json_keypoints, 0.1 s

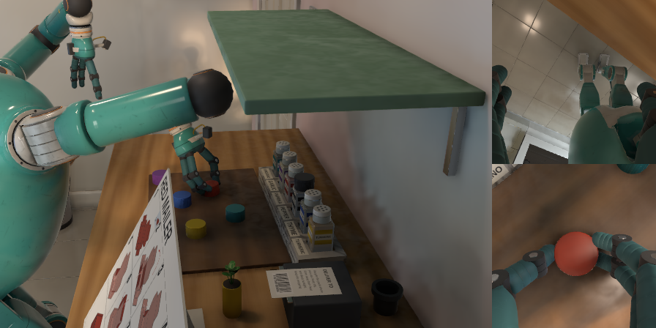R 428 -262 36, 20 -49 -85, -92 -39 1, 34, tips 0 -25 144, 12 25 146, -12 27 146. L 321 197 195, 0 1 -100, 0 -100 -1, 126, tips 0 75 145, 12 -74 147, -12 -74 147. Base. Camera -244 -1289 617, 56 73 -40, 79 -61 0
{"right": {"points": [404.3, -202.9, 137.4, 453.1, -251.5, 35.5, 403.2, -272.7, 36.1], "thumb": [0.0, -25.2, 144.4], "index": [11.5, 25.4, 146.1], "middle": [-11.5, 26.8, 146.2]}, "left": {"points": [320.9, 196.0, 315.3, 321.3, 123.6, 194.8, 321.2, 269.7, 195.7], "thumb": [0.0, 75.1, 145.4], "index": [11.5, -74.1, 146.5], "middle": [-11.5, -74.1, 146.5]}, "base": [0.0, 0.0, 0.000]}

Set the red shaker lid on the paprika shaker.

{"right": {"points": [405.9, -204.1, 153.4, 447.8, -255.6, 51.6, 411.7, -270.9, 52.0], "thumb": [0.0, 0.8, 133.4], "index": [11.5, 4.4, 139.1], "middle": [-11.5, 3.8, 138.2]}, "base": [-0.1, -0.1, 0.000]}
